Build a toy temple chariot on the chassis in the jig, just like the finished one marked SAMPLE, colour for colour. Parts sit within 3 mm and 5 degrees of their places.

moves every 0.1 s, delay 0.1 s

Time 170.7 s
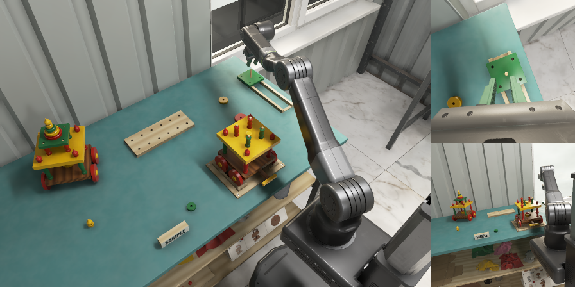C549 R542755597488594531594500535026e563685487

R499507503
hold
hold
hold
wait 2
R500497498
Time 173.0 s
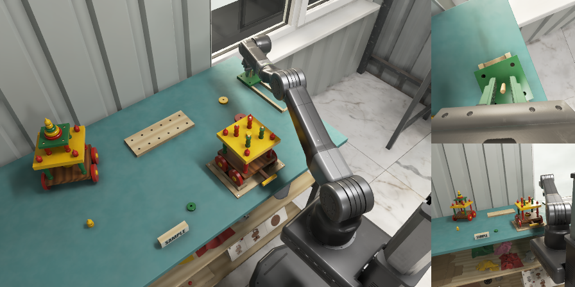C549 R542773600488594532594500535026e562698491

R500499498
hold
hold
R500497499
R500490498
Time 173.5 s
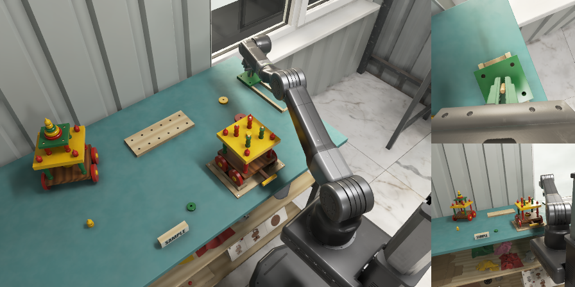C549 R542773600488594532594500535007e562698491

R500482495
R498475479
R496473462
R495472452
R496474451
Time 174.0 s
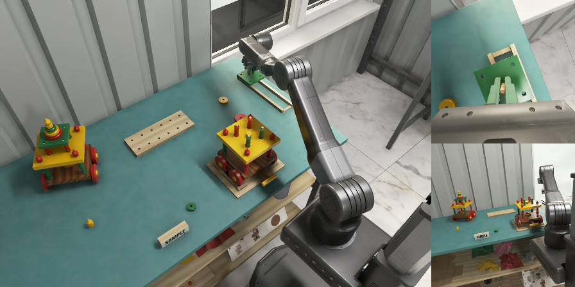C549 R541763589488594533594500535007e562681485

R495475451
R495475451
R495475451
R495475452
R496475452
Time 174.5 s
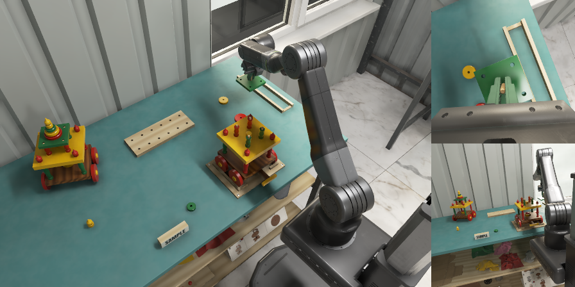C549 R538749563488594532594500535007e563653466

R495475451
R495474451
R495474452
R495475452
R495475452
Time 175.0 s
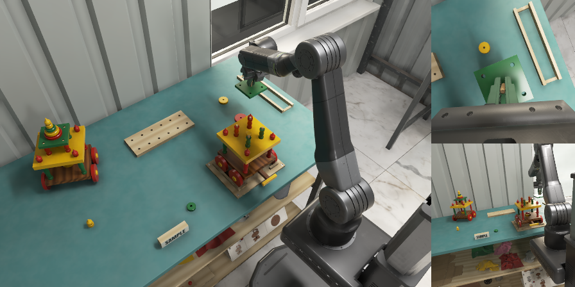C549 R535736538488594532594500534007e566635445

R495475452
R495475452
R496475452
R496475452
R495475452
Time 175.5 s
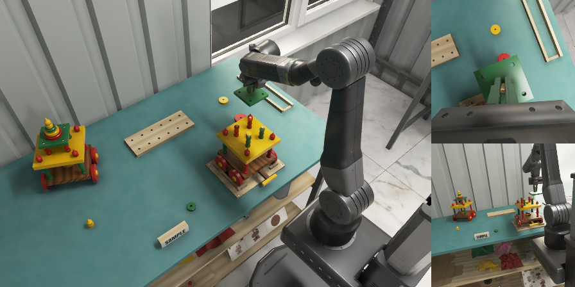C549 R532723512488594532594500534007e573624422

R495475452
R495475452
R496476452
R495477451
R495480452
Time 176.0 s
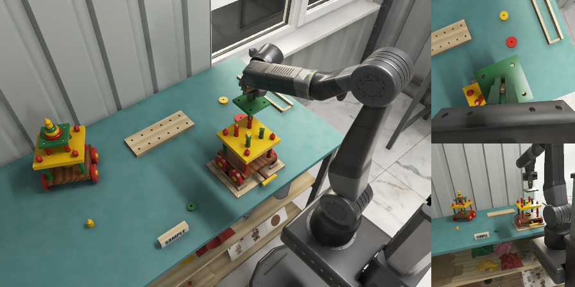C549 R529710486488594533594500534007e586618401

R496497457
R496516464
R497523479
R499520492
R500512499
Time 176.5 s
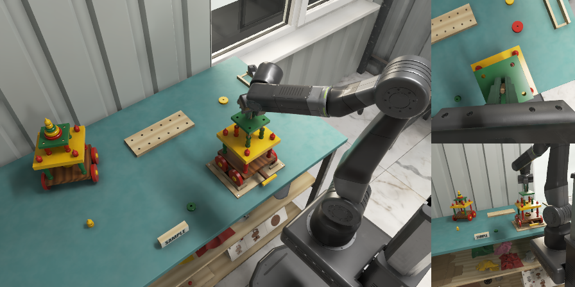C549 R527713468488594532594500534007e595617393

hold
hold
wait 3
R500500501
hold
hold
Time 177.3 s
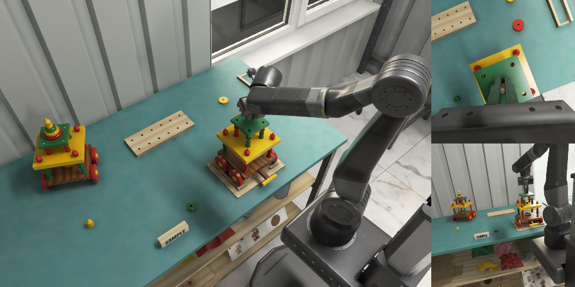C549 R527715468488594532594500535007e593617393

hold
R501505500
R501510500500501500500
R501511500
R501509499
R500507499
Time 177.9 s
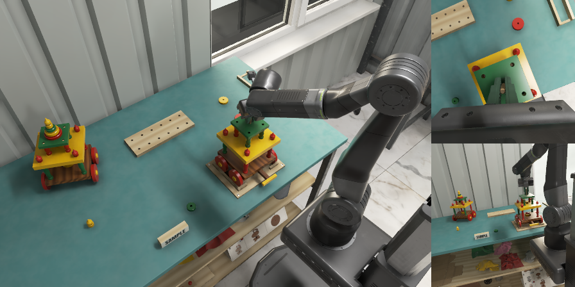C549 R527719468489594532594500534007e591617395

R500506500
R500504500
hold
hold
R500500500
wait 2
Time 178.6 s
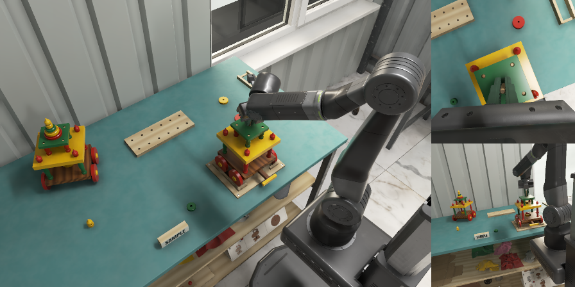C549 R527721468489594532594500534007e590617395

hold
R500500500500500500512
hold
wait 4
R501497500
R501490500
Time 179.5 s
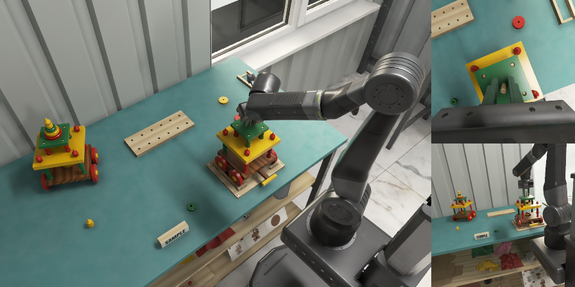C549 R527721468489594532594500534019e590617395

R501481501500500500540
R501472505499499500540
R501477513498497499538
R500501527496496498500
R498523538495495497500
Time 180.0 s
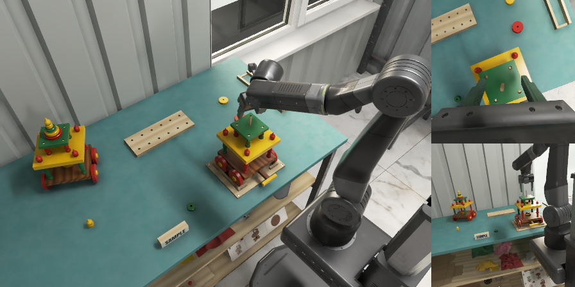C549 R528712470488595530593500536078e593617394

R498532543494495496500
R499531542495495496500
R500530541495495497500
R500530541495495497500
R500530541495494497500
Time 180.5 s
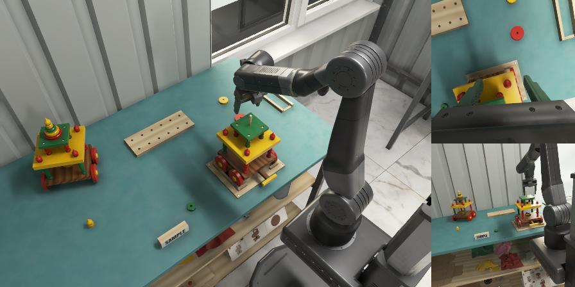C549 R527727492492598519590499545078e574622414

R500530540495494497500
R501529540495495497500
R500530540495495497500
R500531539494494497500
R501534536494494497500
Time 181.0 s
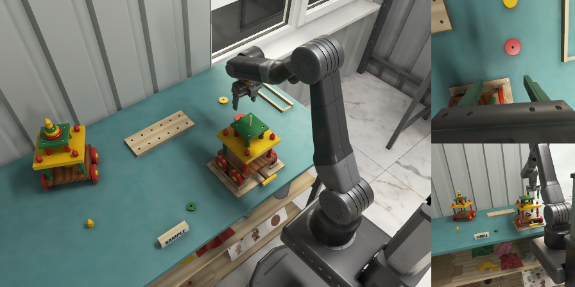C549 R527743515496600508584499554078e561634439

R501538531496496497500
R500542524498497498500
R499546516
R500543509
R500532504
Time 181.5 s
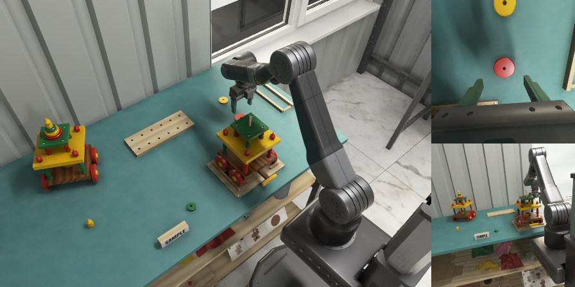C549 R527766531500600500580500560078e552652460

R500519500
hold
hold
R501499499
hold
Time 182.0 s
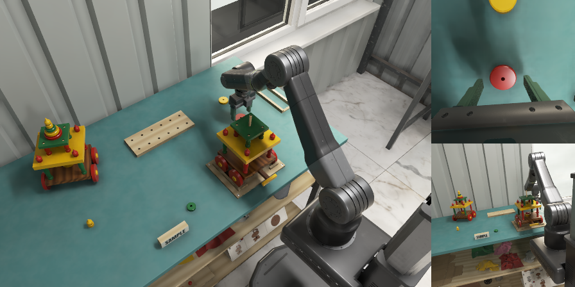C549 R527775532500600500580500560078e550658464

hold
R500499499
hold
R500498499
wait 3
R500506499
R500512498
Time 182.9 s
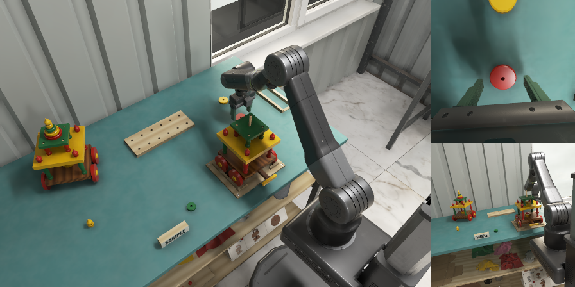C549 R527775532500600500580500560078e550657464

R501514498
R501513499
R501508499
hold
R500499499
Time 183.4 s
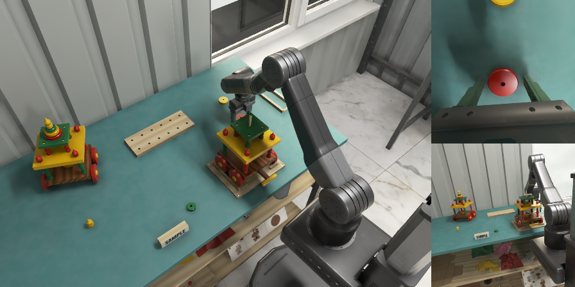C549 R527782531500600500580500560078e549661466

R500499499500500500474
hold
hold
hold
hold
hold
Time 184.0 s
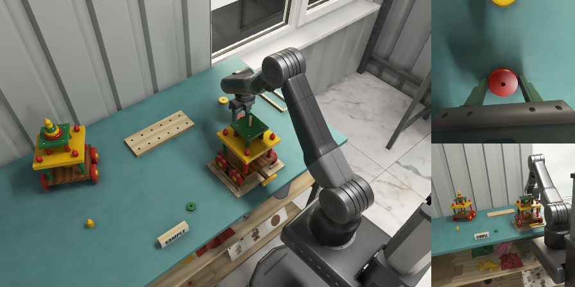C549 R527782531500600500580500560057e549661466

R500497499
R500490499
R500481499500500500493
R500466499
R501454500500500500504
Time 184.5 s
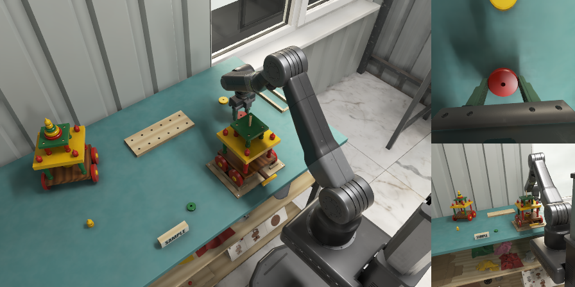C549 R527776531500600500580500560057e550659464

R501448499
R500447499
R500446499
R500447499
R500447496
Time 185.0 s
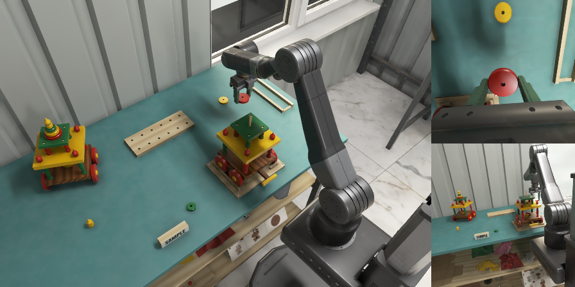C549 R527748531500600500580500560057e556647455

R501449490
R501453479
R501459469
R501467459
R501474453
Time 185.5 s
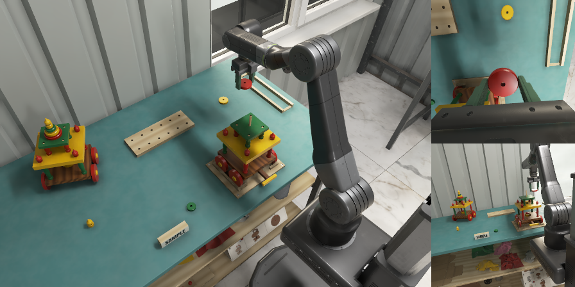C549 R527723521500600501580500560057e562635442

R501479451
R501482450
R502483449
R502482449
R502482450
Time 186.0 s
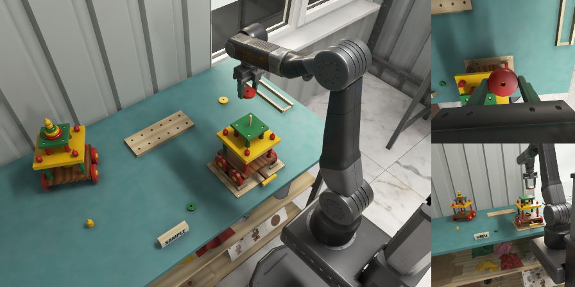C549 R528713494500600501580500560057e571624421

R501482450
R501483450
R502485453
R502496467
R501506483
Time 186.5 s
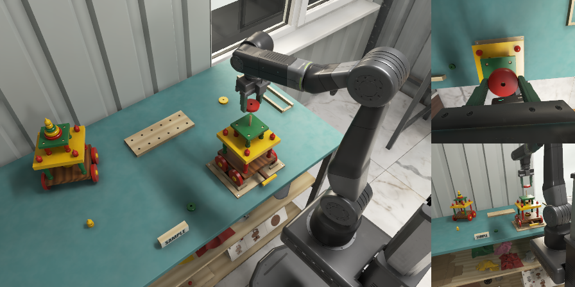C549 R528704469500600501580499560057e584618402

R499507494
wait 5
R501500500
hold
hold
R500500500
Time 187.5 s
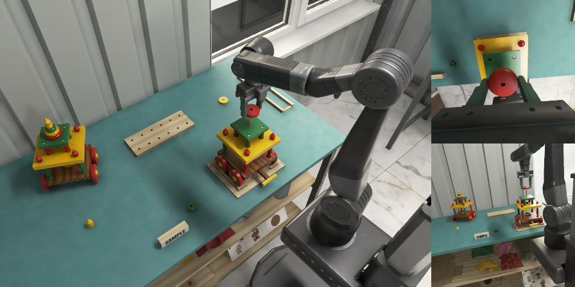C549 R528706466500600500580500560057e586618400

hold
R500501500
R501506499
R501511499
R500512499
R500511499
R500510499
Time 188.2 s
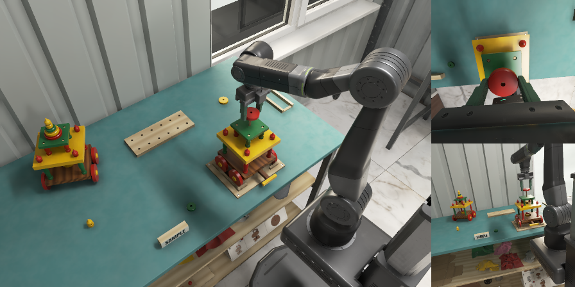C549 R528710466500600500580500560057e584618401

R501510500
R501510500
R500510500
R500510499
R500510499
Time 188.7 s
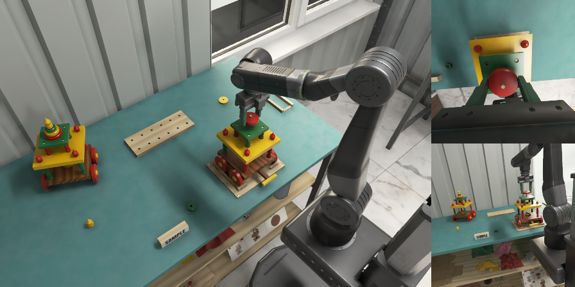C549 R528716466500600500580500560057e583618402

R501510500
R501510500
R501509500
R500507499
R500504500
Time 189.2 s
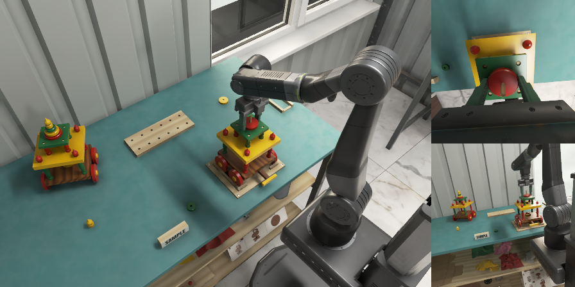C549 R528722466500600500580500560057e580619404

hold
hold
hold
R500500500
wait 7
R500500500500500500512
hold
hold
hold
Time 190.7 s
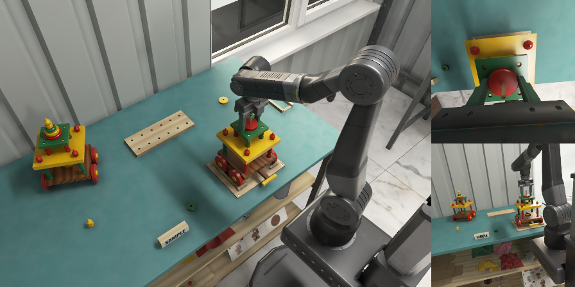C549 R528723466500600500580500560057e580619404

hold
hold
R501497499
R501490499
R500482502500500500497
R498477511
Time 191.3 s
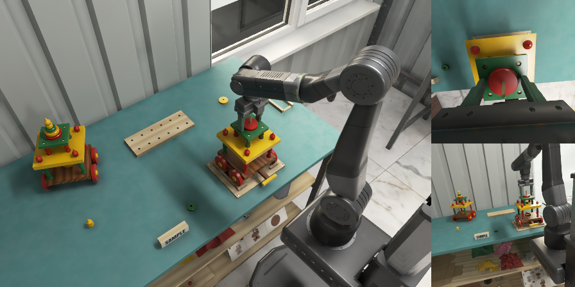C549 R528721466500600500580500560069e581619404

R496480522
R493500535
R491520543
R490529547
R490529547
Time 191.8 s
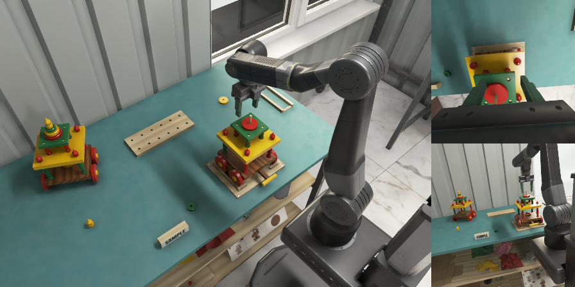C549 R524720483500600500580500560066e571623416

R490528546
R491528546
R491529546
R490529546
R490528546
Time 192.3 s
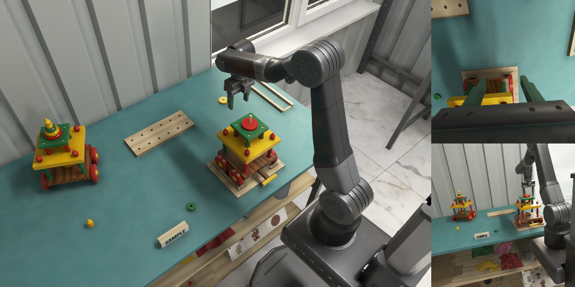C549 R520734506500600499580500560066e559632434

R491528546
R490528546
R490528546
R490529545
R490529546
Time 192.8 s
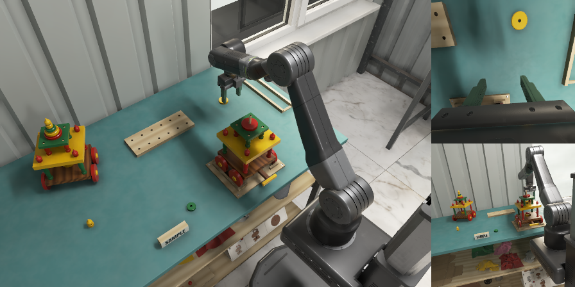C549 R515749531501600499580500560066e549650456

R490528546
R490529545
R491532541
R492534534
R495529520
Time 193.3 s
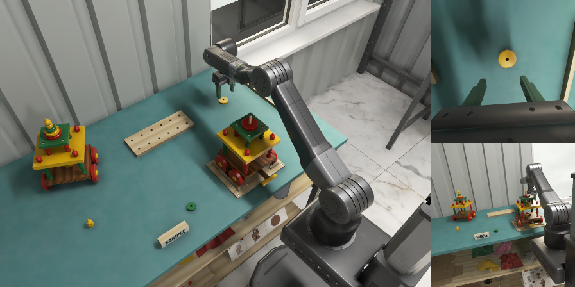C549 R510766556501600499580500560066e542678474

R498521508
R500510501
hold
hold
hold
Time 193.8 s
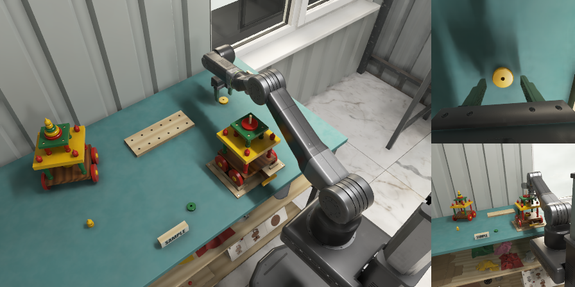C549 R508776562500600500580500560066e541690479

hold
hold
R500498498
hold
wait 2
R500505499
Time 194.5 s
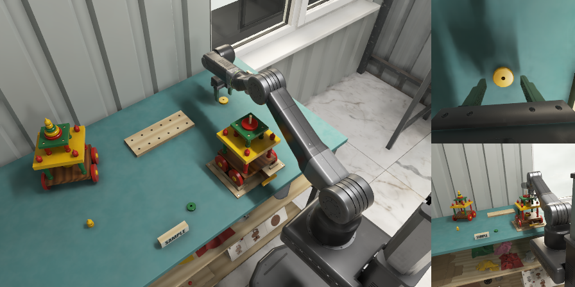C549 R508775562500600500580500560066e541690479

R500511499
R500514499
R501513499
R501508499
hold
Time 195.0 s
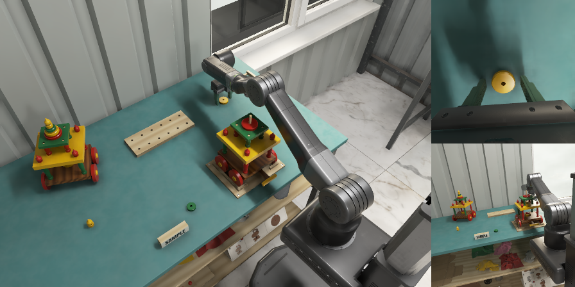C549 R508782562500600500580500560066e540693480

hold
R500498499500500500474
hold
hold
hold
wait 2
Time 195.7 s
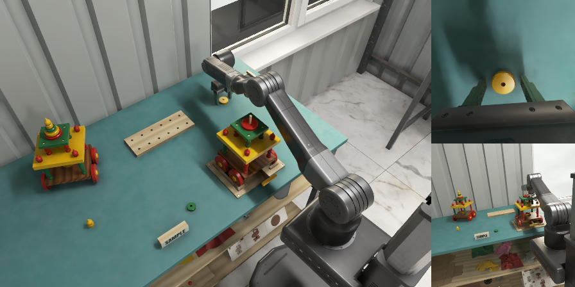C549 R508782562500600500580500560066e540693480

hold
hold
hold
hold
R501494498500500500493
R501485497500500500504
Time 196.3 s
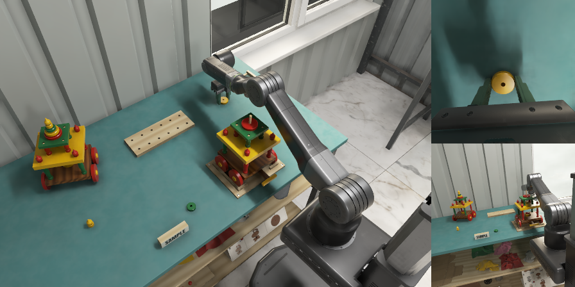C549 R508782562500600500580500560045e540693480

R502475488
R506468473
R509464461
R509463456
R509464455
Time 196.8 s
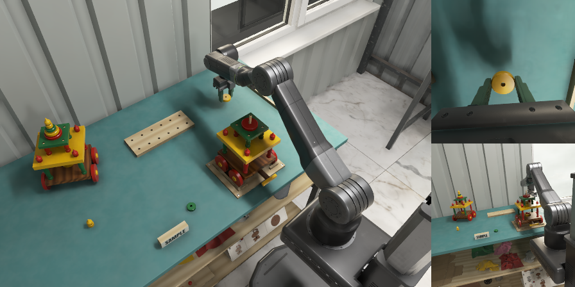C549 R511765547500600500580500560045e544668468

R509464456
R510464456
R509465456
R509465456
R509464456
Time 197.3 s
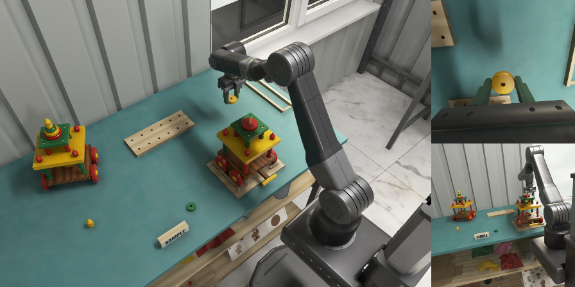C549 R516746523500600500580500560045e552644449

R510464456
R510464457
R509464457
R509464456
R509464456
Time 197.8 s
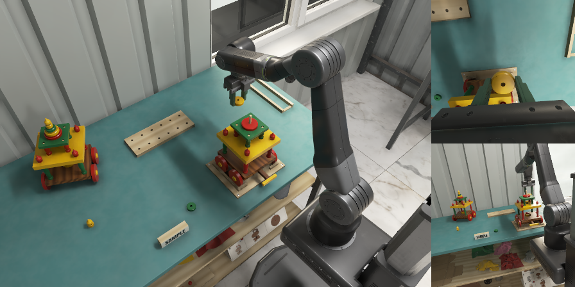C549 R520728502500600500580500560045e561631432

R510464457
R509464457
R509464457
R510466456
R510468455
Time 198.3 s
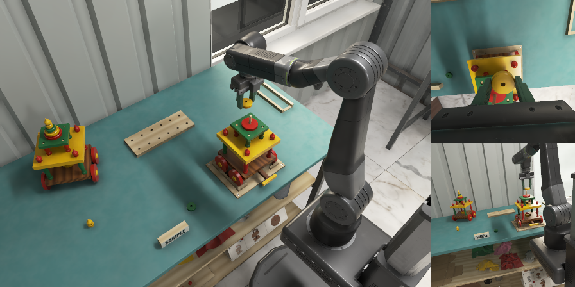C549 R525709479500600500580500560045e576621410

R507481464
R504502479
R501512492499500500500
R500507499
R500501500
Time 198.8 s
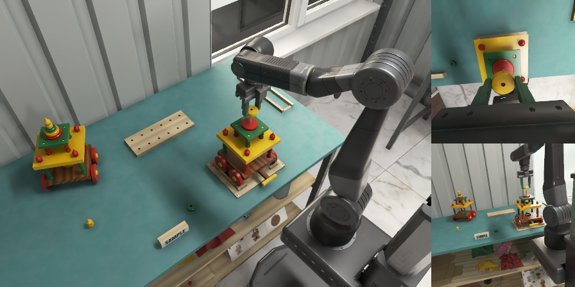C549 R528706466500600500580500560045e586618400

hold
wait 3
R500500501
hold
hold
hold
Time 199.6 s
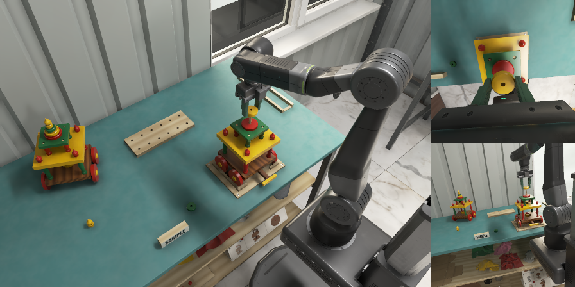C549 R528706466500600500580500560045e585618400

R501505499
R501511499
R501512499
R501510500
R500509500
R500510500
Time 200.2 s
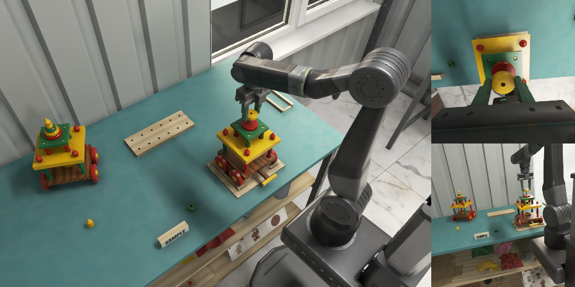C549 R528711466500600500580500560045e584618401

R501509499
R501509500
R500509500
R500510499
R501509499
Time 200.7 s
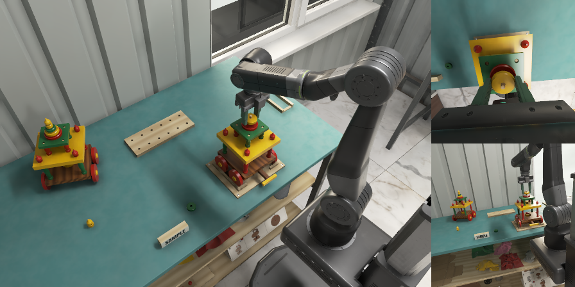C549 R528716466500600500580500560044e582618402

R501507500
hold
hold
R500501499500500500513
hold
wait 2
